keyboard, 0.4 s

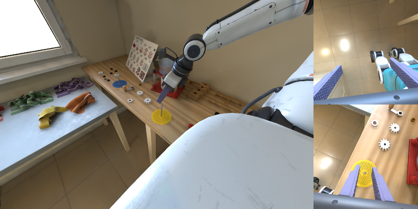R 23 327 397, -35 92 19, 48 0 88, 32. L -323 158 -146, 0 100 0, 70 0 72, 128. Base. Head -46 43. Camera 466, 0 68 73, 100 0 0

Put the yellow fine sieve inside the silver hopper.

R> f13
